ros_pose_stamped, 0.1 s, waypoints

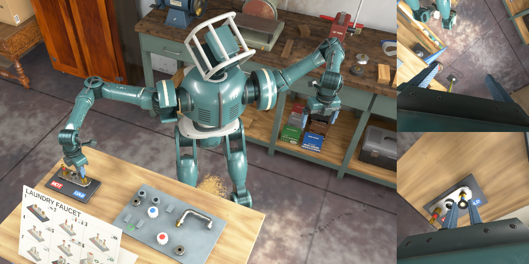R 207 -609 108, -1 0 -100, 82 57 -1, 24. L 310 354 325, 0 0 -100, 0 100 0, 110. Base. Camera 1277 -284 1384, -68 12 -72, 17 98 -1
right_pose: {position: {x: 0.2066, y: -0.6093, z: 0.1079}, orientation: {x: -0.466, y: -0.885, z: 0.002, w: 0.005}}
right_gripper: {position: 0.0237}
left_pose: {position: {x: 0.3101, y: 0.3540, z: 0.3246}, orientation: {x: -0.001, y: 1.000, z: 0.000, w: 0.000}}
left_gripper: {position: 0.1100}
base: {forward: 0.0000, left: 0.0000, turn_left: 0.000}

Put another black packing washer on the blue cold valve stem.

right_pose: {position: {x: 0.2067, y: -0.6095, z: 0.0949}, orientation: {x: -0.467, y: -0.884, z: 0.003, w: 0.005}}
right_gripper: {position: 0.0000}
left_pose: {position: {x: 0.3101, y: 0.3539, z: 0.3246}, orientation: {x: 0.000, y: 1.000, z: 0.000, w: 0.000}}
base: {forward: 0.0003, left: 0.0005, turn_left: 0.000}
